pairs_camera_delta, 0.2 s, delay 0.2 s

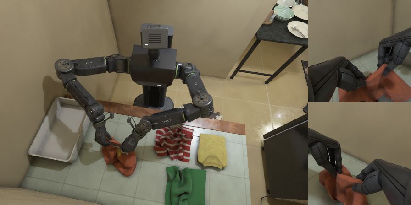R -238 220 925, 36 58 73, -14 81 -57, 1, tips 13 29 106, 19 43 106, 1 43 106, -11 39 103, -23 40 92. L -173 235 921, -53 34 78, 31 -77 55, 0, tips 13 -34 105, 19 -44 106, 3 -43 106, -11 -38 103, -24 -40 91. Base. Camera 1909, 2 -46 -89

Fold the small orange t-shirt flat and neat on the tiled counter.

R: position x=+7 y=-17 z=+58 rotation rx=-2.2 ry=-0.9 rz=-0.2 grip=-1 thumb thumb_x=+4 thumb_y=+35 thumb_z=-17 index index_x=-3 index_y=-18 index_z=-9 middle middle_x=+3 middle_y=-10 middle_z=-6 ring ring_x=+0 ring_y=-1 ring_z=-1 little little_x=-1 little_y=+1 little_z=+0 | L: position x=+7 y=-18 z=+58 rotation rx=-2.9 ry=+1.2 rz=+1.5 grip=+1 thumb thumb_x=+4 thumb_y=-34 thumb_z=-19 index index_x=-3 index_y=+21 index_z=-10 middle middle_x=+1 middle_y=+11 middle_z=-6 ring ring_x=+0 ring_y=-1 ring_z=+0 little little_x=+0 little_y=+0 little_z=+0 | base forward=+0 left=+0 turn_left=+0.0
